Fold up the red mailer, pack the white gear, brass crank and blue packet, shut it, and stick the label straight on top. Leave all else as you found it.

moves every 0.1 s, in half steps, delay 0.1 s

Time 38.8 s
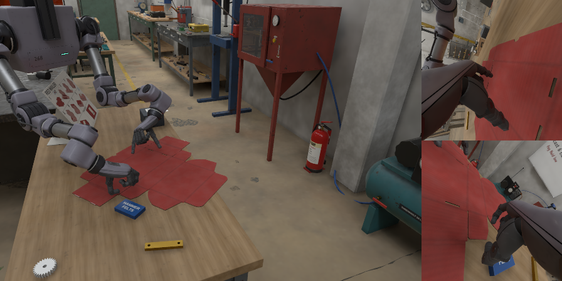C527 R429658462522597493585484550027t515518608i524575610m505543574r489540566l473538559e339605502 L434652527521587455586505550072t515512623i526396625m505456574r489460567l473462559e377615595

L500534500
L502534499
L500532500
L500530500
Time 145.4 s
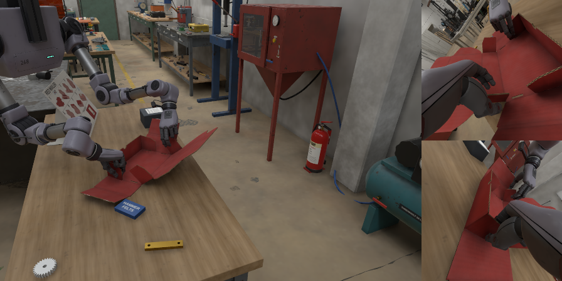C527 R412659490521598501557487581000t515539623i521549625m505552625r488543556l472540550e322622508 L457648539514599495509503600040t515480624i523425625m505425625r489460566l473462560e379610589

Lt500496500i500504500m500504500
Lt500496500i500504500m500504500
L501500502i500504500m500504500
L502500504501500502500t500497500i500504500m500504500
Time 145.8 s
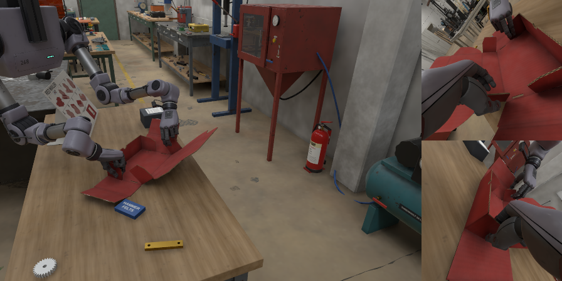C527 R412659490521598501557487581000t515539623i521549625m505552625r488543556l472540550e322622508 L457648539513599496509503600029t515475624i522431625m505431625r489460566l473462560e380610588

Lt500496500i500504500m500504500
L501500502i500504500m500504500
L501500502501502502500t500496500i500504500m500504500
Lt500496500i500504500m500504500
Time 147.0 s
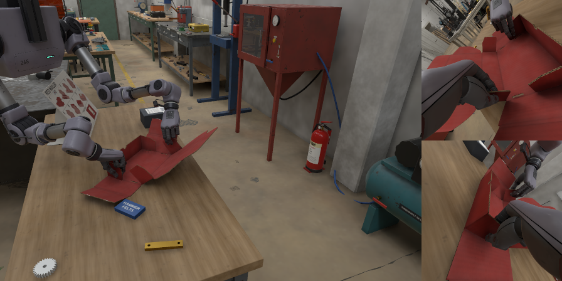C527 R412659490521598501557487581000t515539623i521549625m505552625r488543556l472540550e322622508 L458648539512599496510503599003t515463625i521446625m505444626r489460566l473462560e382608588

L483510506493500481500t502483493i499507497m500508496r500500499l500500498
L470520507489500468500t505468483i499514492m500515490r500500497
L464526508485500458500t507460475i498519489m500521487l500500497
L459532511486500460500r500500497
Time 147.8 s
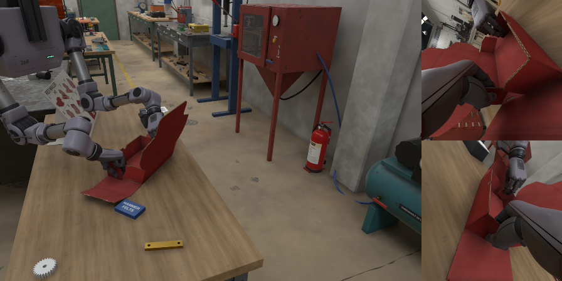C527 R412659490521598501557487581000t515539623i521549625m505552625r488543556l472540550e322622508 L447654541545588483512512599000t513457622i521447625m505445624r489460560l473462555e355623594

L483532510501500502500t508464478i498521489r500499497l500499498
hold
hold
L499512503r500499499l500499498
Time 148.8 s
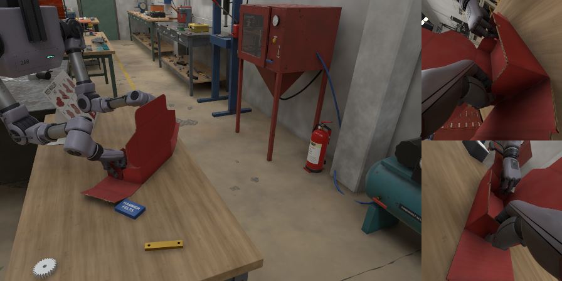C527 R413659490516599503557488581000t515539624i521549625m505552625r488543556l472540550e325621507 L445657542545588483512513598000t512457622i521447625m505445624r488457556l472460551e353623595

R502528499505500515500t503529486
R502530499505500515500i499486493m500487493 L497512504
R502530499t504528487
hold
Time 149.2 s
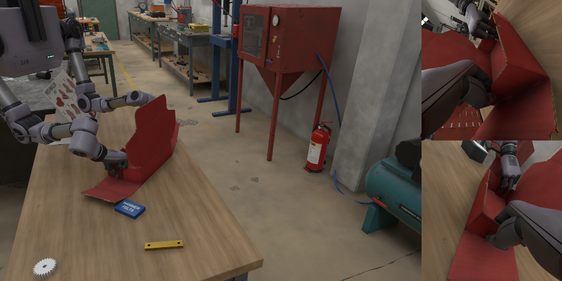C527 R413659490507600506558491581000t514538624i521549625m505552624r488543556l472540550e329619505 L445657542545588483512513598000t512457622i521447625m505445624r488457556l472460551e353623595

Rt504527488m500488494
Ri499487494 Lt510464477
L497510504t508472485i499517492m500515493
R496526502 L497500504t503490496i500506498m500505498
R496524502 L497490504t499500500i500499500m500501500
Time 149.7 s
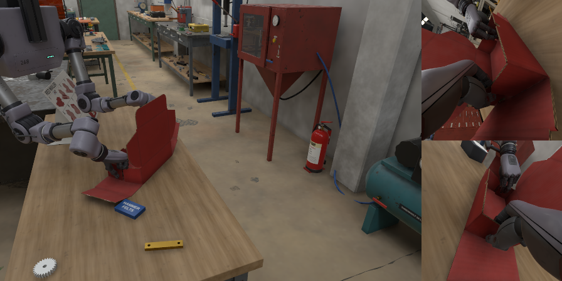C527 R414659490508600506558491581000t514538624i521549625m505552624r488543556l472540550e329619505 L445657542545588483512513598000t512457622i521446625m505445624r488457556l472460551e353623595

R498522501 L499482503t499500500m500500499
R498520501 L501474502t500500499m500499499
L501460502i500499500
L501444502t500501499i500497500m500498500
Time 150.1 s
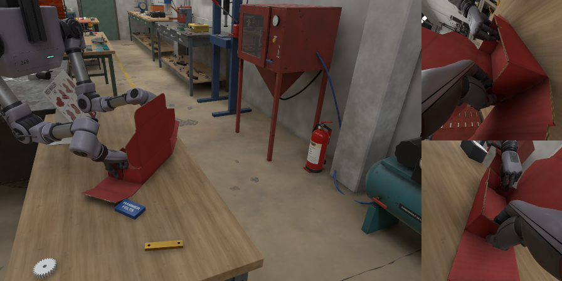C527 R413659490507600506558491581000t514538624i521549625m505552624r488543556l472540550e329619505 L445653542544588484512512599001t512460623i521445625m505442624r488457556l472460551e354623594

L502440499498504501500t501508500i501493500m500493500r500501503l500501502
L505446497495510503500t503514501i501490500m500489500r500502506l500501504
L511456499487524506500t503515502i501488500m500488501r500503507l500501504
L515462504480538509500t502513502i501488500m500489501r500501506l500501505
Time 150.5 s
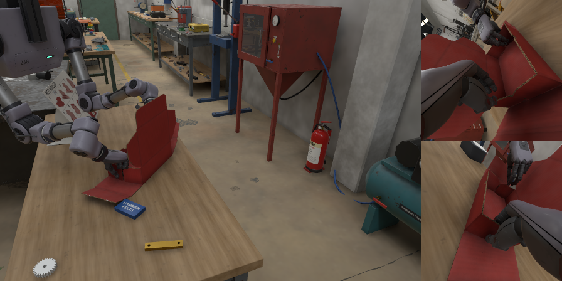C527 R414659490507600506558491581000t514538624i521549625m505552624r488543556l472540550e329619505 L446641541542588479517515597020t514470623i522436625m505434624r488459560l473461554e360622595

L518460516475544512500t501511501i501488500m500489501r500500504l500501504
L520454528471542514500t500511500i501489500m500489500l500501504
L524448546470536516500t500511500i501489500m500489500
L527448562471528518500t500511500i501490500m500490500r500500501
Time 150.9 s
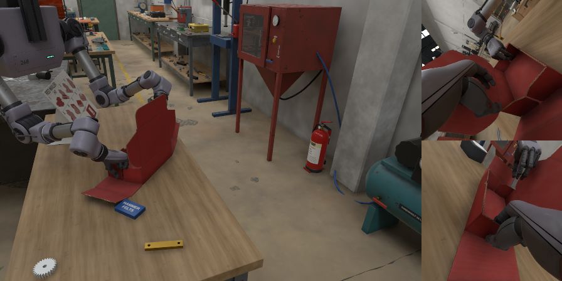C527 R414659490507600506558491581000t514538624i521549625m505552624r488543556l472540550e329619505 L448632544525585454541534585049t515484624i523421625m505419625r489460565l473462559e378616612

L531462580478518524500m500494500
L531482594485508529500m500498500
L524506602496498535500
L515526601504494538500
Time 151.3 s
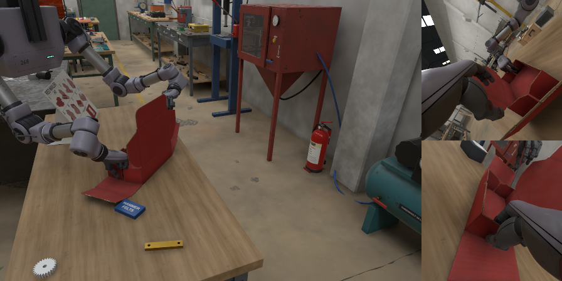C527 R414659490507600506558491581000t514538624i521549625m505552624r488543556l472540550e329619505 L454625560505580441542552574066t515493624i524413625m505412625r489460566l473462560e389608629

L503544596510492540500
L500550589509492538500
L495556569503492534500
L494558549494494529500
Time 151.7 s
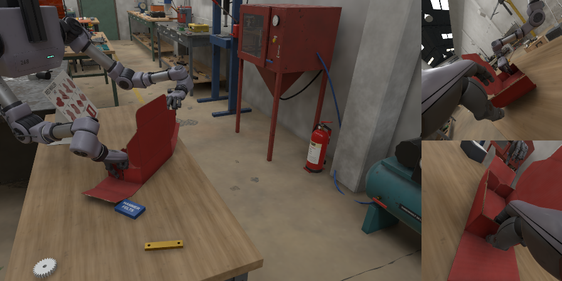C527 R414659490507600506558491581000t514538624i521549625m505552624r488543556l472540550e329619505 L454634579485582445522557579066t515493624i524413625m505412625r489460566l473462560e391604637

L494558525487498519500
L495552509485500509500
L496532500491500504500
L498512501
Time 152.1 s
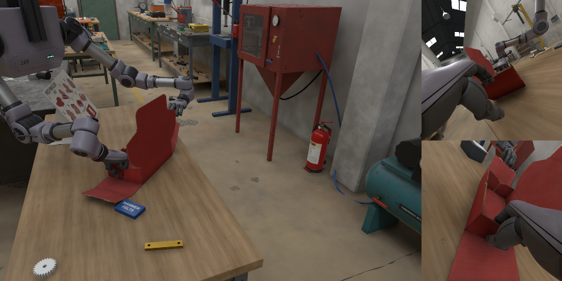C527 R414659490507600506558491581000t514538624i521549625m505552624r488543556l472540550e329619505 L452645583477574438513566574066t515493624i524413625m505412625r489460566l473462560e395601634

hold
hold
R496518502 L499500498
R496516502 L497500493500498500500
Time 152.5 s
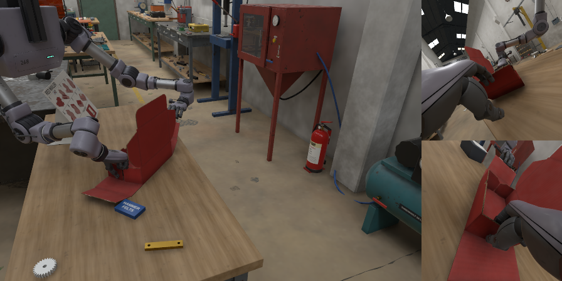C527 R414659490507600506558491581000t514538624i521549625m505552624r488543556l472540550e329619505 L452646583476575438513566574066t515493624i524413625m505412625r489460566l473462560e395601634

L491502482496498500500
L486506469492500502500
L483504455486500504500
L481500445486500507500
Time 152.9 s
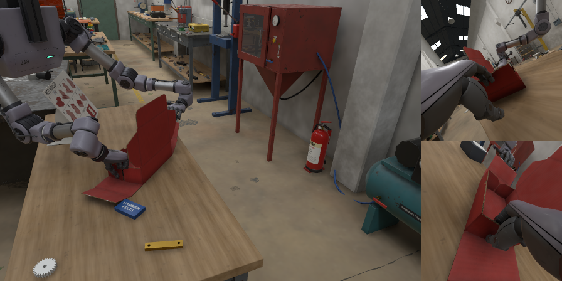C527 R414659490507600506558491581000t513538624i521549625m505552625r488543556l472540550e329619505 L450646577476571434512570570066t515493624i524413625m505412625r489460566l473462560e392604632

L479494441486500507500
L478490440486500504500
L476490440486500504500
L477490442488500503500
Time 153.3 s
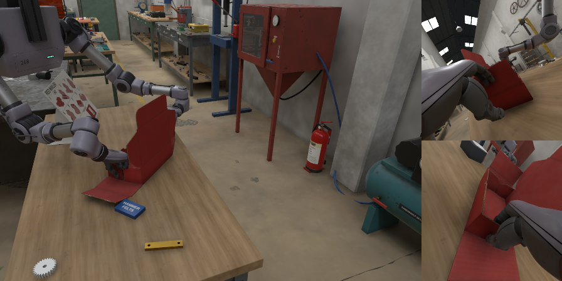C527 R414659490507600506558491581000t513538624i521549625m505552625r488543556l472540550e329619505 L445644564473563427509577563066t515493624i524413625m505412625r489460566l473462560e389608628

L479490441493500503500
L479490441495500503500
L480494443498500501500
L479500446504500498500i500498500
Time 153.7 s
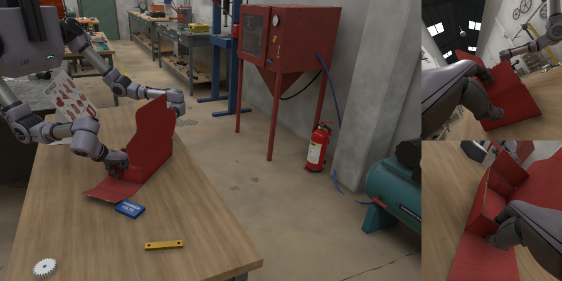C527 R414659490507600506558491581000t513538624i521549625m505552625r488543556l472540550e329619505 L441642552472559425508580560065t515493624i524414625m505413625r489460566l473462560e385612622

L481510449521500492500
L481518451538500487500
L486524460551500481500i500500501
L489526472553500482500i500501500
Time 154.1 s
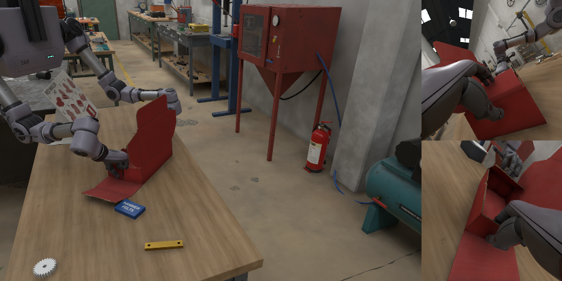C527 R414659490507600506558491581000t513538624i521549625m505552625r488543556l472540550e329619505 L437646543478577440514563576067t515494624i524412625m505413625r489460566l473462560e379616615

L495516489536500487500i500501500
L497508499515500495500
R496516502 Lm500500501
hold
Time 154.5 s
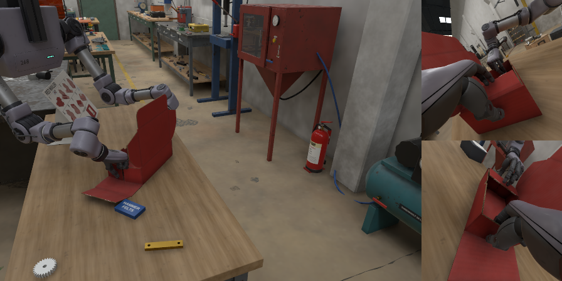C527 R414659490507600506558491581000t513538624i521549625m505552625r488543556l472540550e329619505 L437648542483586453517550585067t515494624i524413625m505411625r489460566l473462560e376617610

hold
L500504500504500498500t500498500i500502500
L502504499510500498500t500494500i500505500
L504504498512500497500m500500499
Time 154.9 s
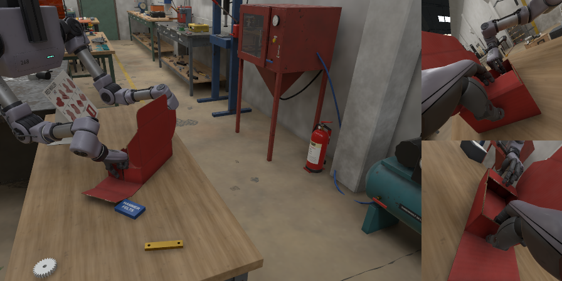C527 R414659490507600506558491581000t513538624i521549625m505552625r488543556l472540550e329619505 L437649542483588455518547586064t515492624i524415625m505411626r489460566l473462560e376617609

L504504498511500495500t500499500i500505500
L503504496509500496500t500493500m500504499
L503504496510500498500r500500499l500500499
L504504498512498497500t500492500m500504500r500500498l500500498
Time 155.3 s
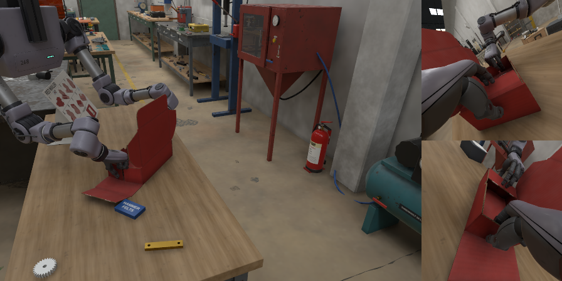C527 R414659490507600506558491581000t513538624i521549625m505552625r488543556l472540550e329618505 L438649542486591461519541589060t515489624i524417625m505412625r489460566l473462559e376617606

L504504498512498497500i500504500
L503504496509500496500i500505500m500504500r500500498
L503504496509500496500l500500499
L503506496510500498500t500493499m500504500
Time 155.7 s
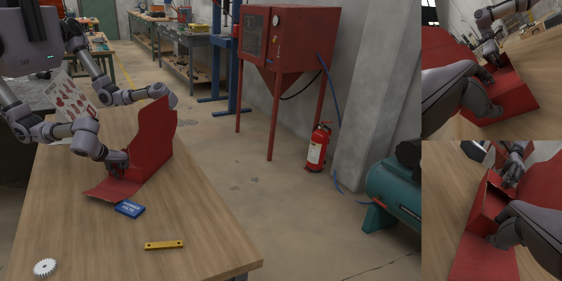C527 R414659490507600506558491581000t513538624i521549625m505552625r488543556l472540550e330618505 L438650542488594468520534592056t515488624i524419625m505414625r489460563l473462558e376617603

L504506498512500497500
L503506496511500495500
L503504496509500496500t499493500i500505500m500504500
L501504497509500496500
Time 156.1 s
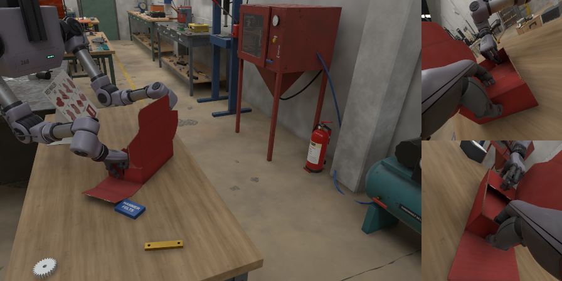C527 R414659490507600506558491581000t513538624i521549625m505552625r488543556l472540550e330618505 L439651542491596475520527594052t516485624i523421625m505417625r489460563l473462557e375616600

L501506497510500498500
L500506500508500498500
L500506500505500497500
L500506500505500497500t499492499i500504499m500503500
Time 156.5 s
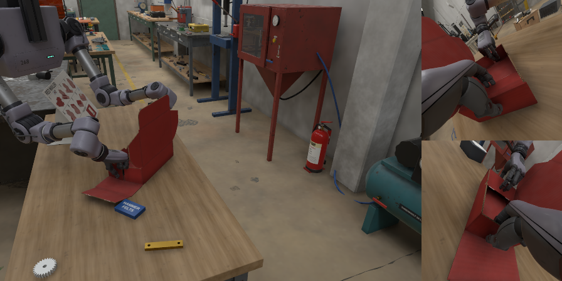C527 R414659490507600506558491581000t513538624i521549625m505552625r488543556l472540550e330618505 L439651542493598480521521596049t515484624i523422626m505418625r489460563l473462557e375616597

L500506500507500497500
L501504502507500497500
L499504503507500497500
L499504503505500497500i500504500m500504499
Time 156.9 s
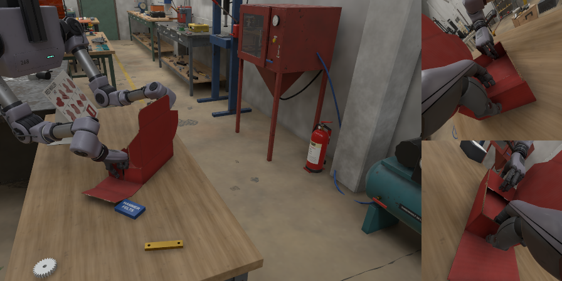C527 R414659490507600506558491581000t513538624i521549625m505552625r488543556l472540550e330618505 L440652542495599485521516596045t515481624i523424625m505419625r489460563l473462557e374616596

L499504503506500499500
L499506503508500498500
L499506503507500497500
L499504503505500497500t500495500i500504500m500503500
